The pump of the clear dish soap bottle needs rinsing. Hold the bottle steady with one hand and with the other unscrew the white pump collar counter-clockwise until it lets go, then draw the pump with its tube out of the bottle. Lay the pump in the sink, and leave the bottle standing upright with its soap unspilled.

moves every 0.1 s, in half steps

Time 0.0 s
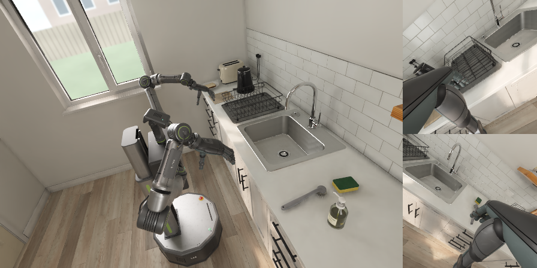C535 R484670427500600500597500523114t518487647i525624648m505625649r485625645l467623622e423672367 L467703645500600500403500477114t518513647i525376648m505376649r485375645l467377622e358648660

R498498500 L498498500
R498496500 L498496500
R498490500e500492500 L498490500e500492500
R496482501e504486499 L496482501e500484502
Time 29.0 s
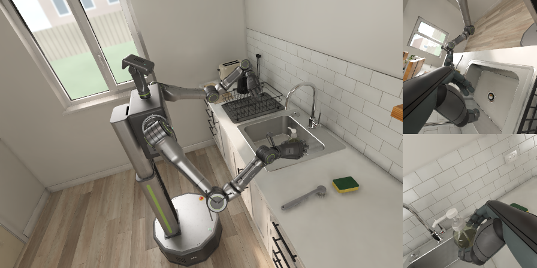C535 R590708485538544581592491462054t518514648i525586649m504585650r485579644l467581630e474726423 L564693604539591490522502598043t518475648i528414650m508414649r488452579l474454571e480682630

R487516632496484488500 L504498487510514496500
R489518631496484487500 L504500487510514496500
R489520631496484487500 L504500489508512497500
R491522631496484487500 L502500489508514497500
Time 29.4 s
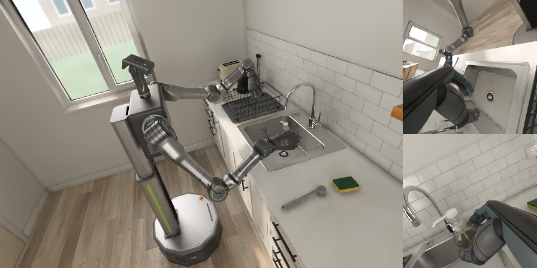C535 R588712511533544584595483472054t518514648i525586649m504585650r485579644l467581630e474732444 L565693601541591491531495595043t518475648i528414650m508414649r488452579l474454571e482679626

R491522631496484487500 L500500490508514497500
R491524631496484487500 L500502490510514496500
R491528629494484487500 L500502490510512496500
R493526629493484485500 L500502490510512496500
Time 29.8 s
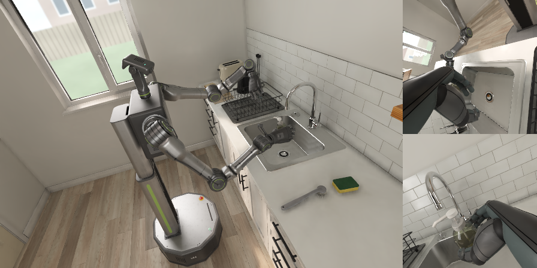C535 R587716531528544585595476481054t518514648i525586649m504585650r485579644l467581630e474734463 L566694600542590492538491592043t518475648i528414650m508414649r488452579l474454571e484678623

R493528629495484485500 L500502490508514497500
R495530629495482485500 L500504490508514497500
R494530627495482485500 L502506489508514497500
R494532625493482485500 L502510489510514496500
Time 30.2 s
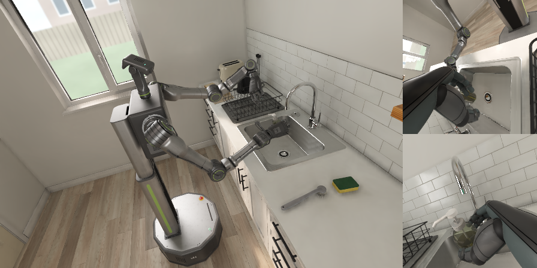C535 R586723557523544587594465493054t518514648i525586649m504585650r485579644l467581630e474732479 L567695598543590493545485588043t518475648i528414650m508414649r488452579l474454571e486677620

R494530623494484487500 L503512491510514496500
R495530618494484487500 L503514491510514496500
R495526608496486488500t502535493m501487495r500499501 L503516493508512497500
R496522596496490490500 L505516493508510499500
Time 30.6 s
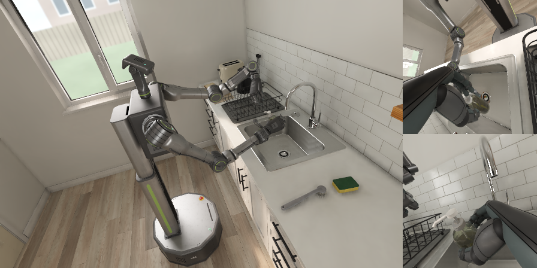C535 R586728576518546587591459503054t518514648i525586649m504585649r485579644l467581630e478726491 L568698597544590494552480583043t518475648i528414650m508414649r488452579l474454571e487676617

R497516580499494494500 L505516495506508499500
R495512566m501488496r500497500 L505514495506508499500
R496506549 L503512495504506497500
R494502537 L501508496
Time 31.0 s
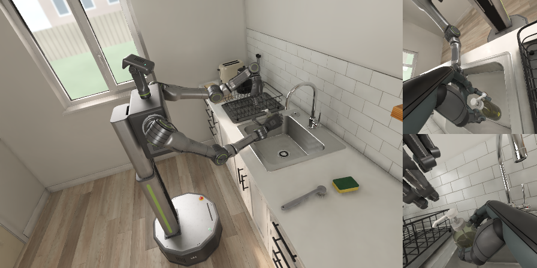C535 R585732590516546587589455507054t518514648i525585649m505585649r485578645l467581630e480721499 L569701597544589495556476580043t518475648i528414650m508414649r488452579l474454571e488676615

R495498521r501500500 L499504496502502500500
hold
hold
Rr500497499
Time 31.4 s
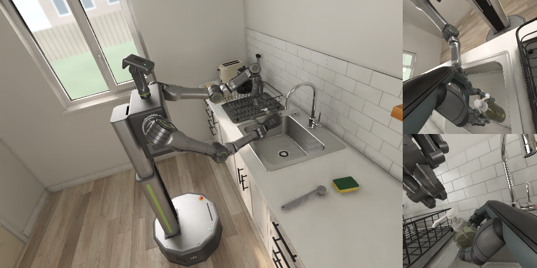C535 R585732594517546587589456506054t518514648i525585649m505585649r486579645l467581630e481720501 L570702597545589496557476579043t518475648i528414650m508414649r488452579l474454571e488675615

hold
hold
hold
R495492495
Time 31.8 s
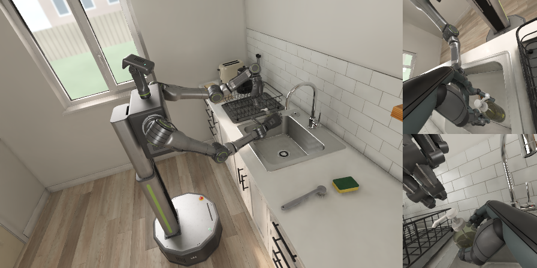C535 R585732594517546587589456506054t518514648i525585649m505585649r485578645l467581630e481720501 L570702597545589496557476579043t518475648i528414650m508414649r488452579l474454571e488675615

R497492492 L495496495
hold
hold
hold
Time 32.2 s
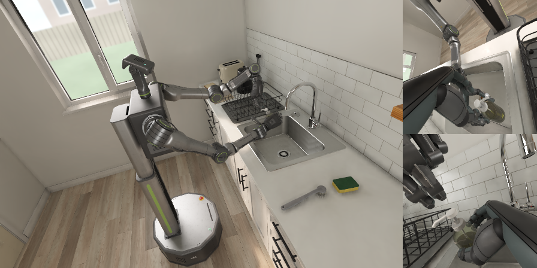C535 R585732593517546587589456506054t518514648i525585649m505585649r485578645l467581630e481720501 L570702596545589496557476579043t518475648i528414650m508414649r488452579l474454571e488676615

hold
R494490499491504497500 L504510497
R492486501485508494500 L510520496
R490482504481510493500 L509520494
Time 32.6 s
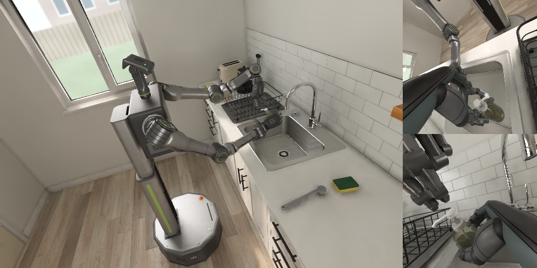C535 R585732593518548586589455507054t518514648i525585649m505585649r485578645l467581630e480720501 L570703596545589496557476579043t518475648i528414650m508414649r488452579l474454571e488675614

R492482503481510493500 L505512495
R494486501 L510522496500500498500
R496490499493504497500 L520540497
R496496499498502498500 L526558496
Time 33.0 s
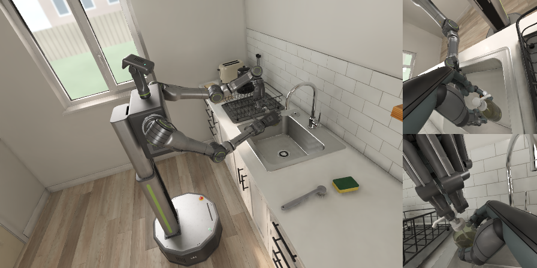C535 R585730594524556580588453507054t518514648i525585649m505585649r485578645l467581630e477721504 L573708596545589495557476579043t518475648i528414650m508414649r488452579l474454571e489674613

L529560493t500497500i500503500m500502500
L521548492t500494500i500506500m500506500
L513532494t500494500i500506500
L503514495t500495500i500507500m500506500
